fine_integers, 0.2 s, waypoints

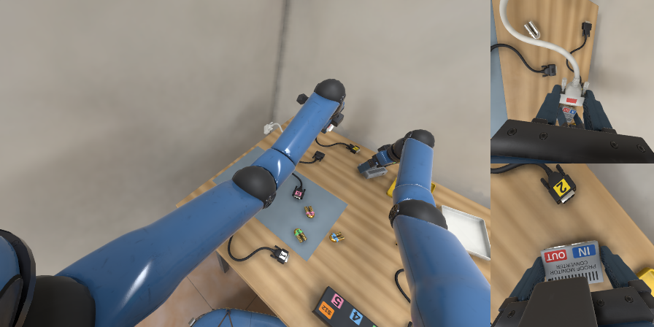R 739 -425 23, 31 14 -94, 40 -92 0, 93. L 745 -190 210, 52 -26 -82, 62 -55 56, 39. Base. Camera 108 11 688, 65 10 -75, 15 -99 0
73907,-42466,2342,-29627,-6116,-5226,9349,74495,-19008,20992,23568,11205,5103,3888,0,0,0

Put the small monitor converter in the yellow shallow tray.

73924,-42483,2327,-29636,-6118,-5240,5400,74501,-18997,20991,23581,11209,5128,39,5,-3,-2
